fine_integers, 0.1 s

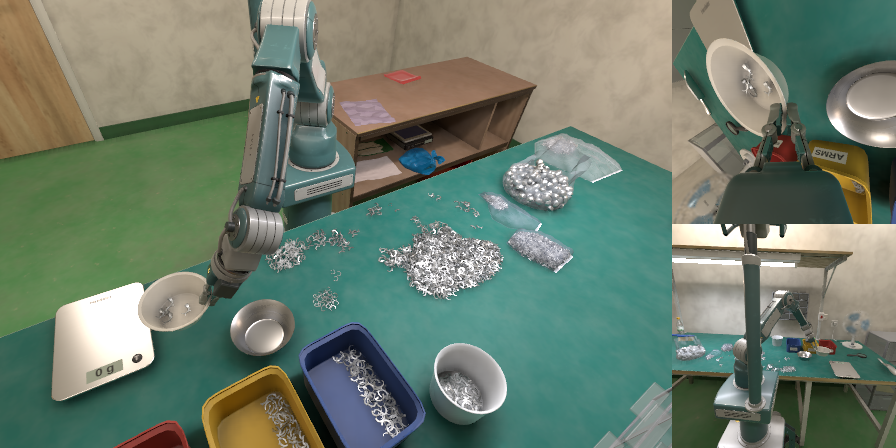R -393 -419 126, -48 20 -85, 82 -25 -52, 3. Camera -390 -857 680, 38 63 -68, 88 -47 5
-39344,-41857,12585,-21351,-15586,3813,342

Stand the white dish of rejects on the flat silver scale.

-44668,-39972,12209,-21782,-14751,3651,0
